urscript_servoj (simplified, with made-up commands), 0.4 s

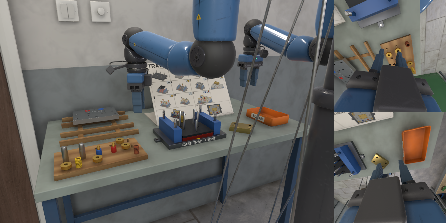R joints 5 -8 116 0 -108 0, 379 -242 186, 0 0 -100, -9 -100 0, 47. L joints 10 -7 109 1 -102 -133, 386 267 153, 0 -1 -100, -84 54 -1, 36. Torso joints 845. Base. Camera -325 536 384, 84 -45 -31, -47 -88 -1
right: servoj([0.0882, -0.1362, 2.0265, 0.0000, -1.8924, -0.0029])
right: rq_move(129)
left: servoj([0.1732, -0.1245, 1.9098, 0.0098, -1.7835, -2.3141])
left: rq_move(158)
set_torso([0.845])
set_base([0.000, 0.000, 0.0000])

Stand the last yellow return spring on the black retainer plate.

right: servoj([0.0873, -0.1358, 2.0260, -0.0008, -1.8924, -0.0022])
left: servoj([0.4917, -0.1099, 1.8938, -0.0005, -1.7820, -2.5956])
set_base([0.000, 0.000, -0.0001])
